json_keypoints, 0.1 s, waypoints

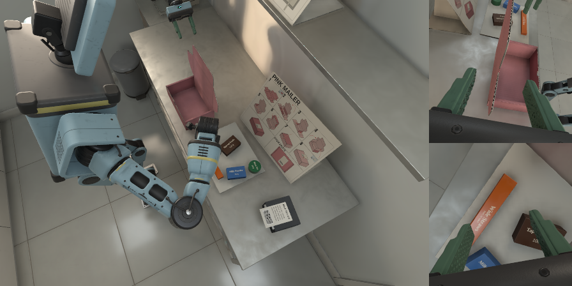R 408 -269 118, 3 9 -100, 64 77 8, 71. L 531 209 304, -3 -81 -58, -100 2 2, 60. Base. Camera 235 -677 1071, 19 39 -90, 90 -44 0
{"right": {"points": [404.6, -279.6, 237.8, 378.9, -304.2, 114.5, 436.8, -234.4, 122.1]}, "left": {"points": [534.2, 306.3, 374.1, 490.9, 209.6, 305.0, 571.2, 208.2, 303.3]}, "base": [0.0, 0.0, 0.000]}

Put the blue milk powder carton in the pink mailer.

{"right": {"points": [409.9, -304.4, 236.6, 388.5, -335.6, 114.0, 441.0, -261.5, 119.7]}, "left": {"points": [534.4, 307.2, 372.8, 490.7, 210.5, 303.9, 571.0, 208.7, 302.3]}, "base": [0.1, 0.1, 0.000]}
